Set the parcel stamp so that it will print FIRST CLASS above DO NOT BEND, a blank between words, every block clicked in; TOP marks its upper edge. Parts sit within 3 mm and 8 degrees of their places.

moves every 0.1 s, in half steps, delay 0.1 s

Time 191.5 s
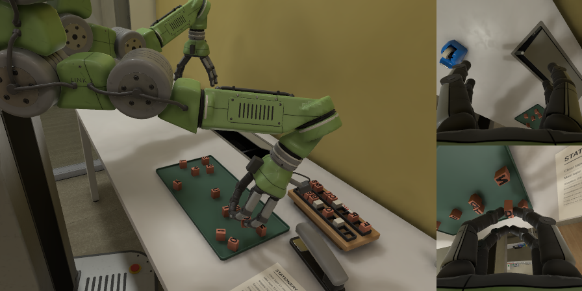C529 R520608374455589495510500400010t518486646i518512646m482507644r482494644e473539371 L484586537500600500595500470127t518574647i518426647m482426647r482574647e434548484

R525466493503450494500e505502511 Le502498500
R537480491503432492500
R546490488505420493500
R548496488505414493500e502518512
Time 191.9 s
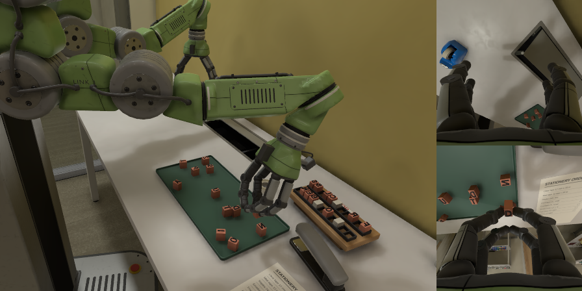C529 R527601372465592481549500413010t518486646i518512646m482507644r482494644e473540373 L484586537500600500595500469127t518574647i518426647m482426647r482574647e434547484

R550500488505410495500
R554500489505408495500
R554502491504410497500
R556500491504410497500
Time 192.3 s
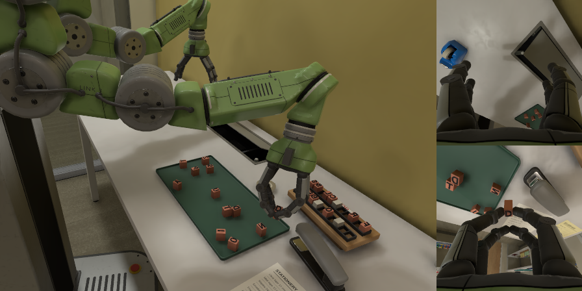C529 R539601370485594468592501460010t518486646i518512646m482507644r482494644e473547375 L484586537500600500595500469127t518574647i518426647m482426647r482574647e434547484

R556500491502410498500
R555500493502408498500
R555498495500408500500
R555498497500410498500
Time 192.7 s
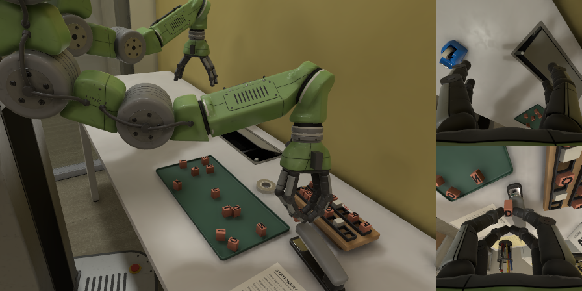C529 R552601368508594468597501525010t518486646i518512646m482507644r482494644e473555375 L484586537500600500595500470127t518574647i518426647m482426647r482574647e434547484

R555498499498410498500
R552500500498410498500
R552502502499408496500
R550502502499408494500
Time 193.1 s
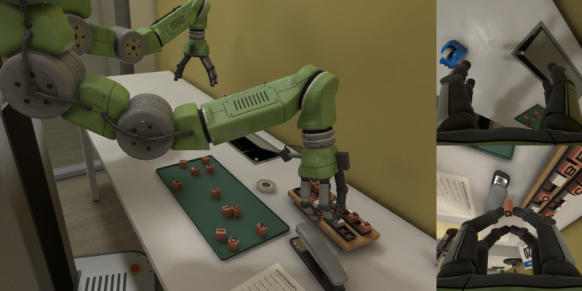C529 R565601369527594478562501579010t518486646i518512646m482507644r482494644e473560373 L484586537500600500595500470127t518574647i518426647m482426647r482574647e434547484

R548504502497410492500
R548502500499410490500
R544502499501414490500
R536502500501424490500
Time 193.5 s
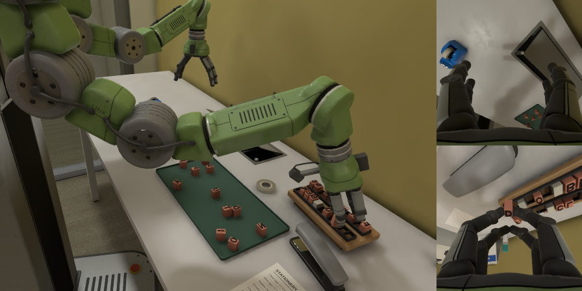C529 R576602370540592500500500600010t518486646i518512646m482507644r482494644e475562370 L484586537500600500595500470127t518574647i518426647m482426647r482574647e434547484

R528502499501438490500
R518500500501458492500
R510496499503474494500
R502498500502488496500
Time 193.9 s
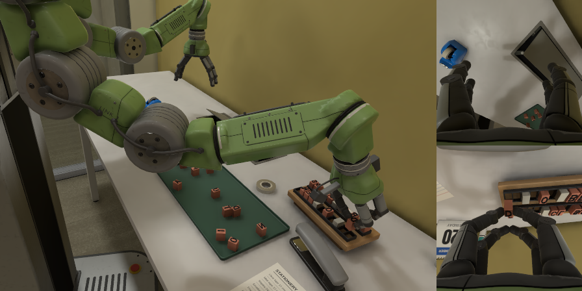C529 R582603371542589517462500592010t518486646i518512646m482507644r482494644e479561366 L485586537500600500595500470127t518574647i518426647m482426647r482574647e434547484

R498500500
R498502500500498498500
hold
R498500500500500500500
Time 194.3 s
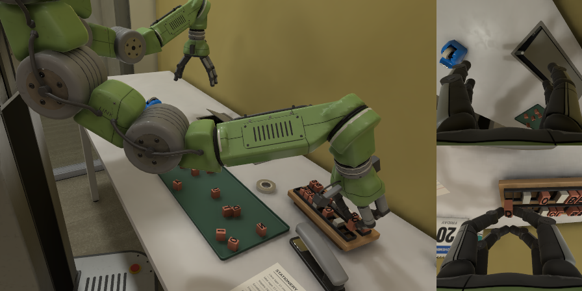C529 R582603371542589519458500591010t518486646i518512646m482507644r482494644e480561365 L484586537500600500595500470127t518574647i518426647m482426647r482574647e434547484

hold
Rt500509496i500488495m500493497r500507497e498486500
R496506500t500519491i500475487m500481489r500519489
R496512500500502500500t500528484i500462475m500469478r500531478
R496520500t500528483i500461474m500468477r500532477
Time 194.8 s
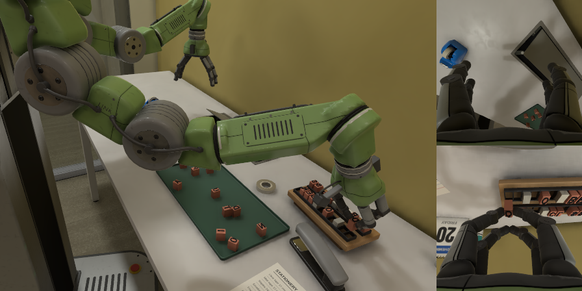C529 R582603371542589519458500591009t518487646i518512646m482506644r482495644e479559365 L484586537500600500595500470127t518574647i518426647m482426647r482574647e434546484

R498516498t500528483i500460473m500468477r500532477
R498516498m500468478
R498510500i500459473
R498508500
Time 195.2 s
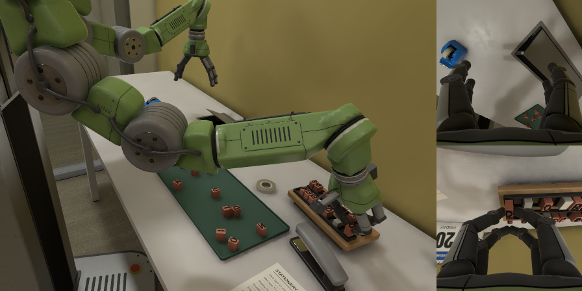C529 R582607371542589519459500591007t518489645i518512646m482505643r482495643e479560365 L484586537500600500595500470127t518574647i518426647m482426647r482574647e434547484

R496506500
R496506500
hold
hold
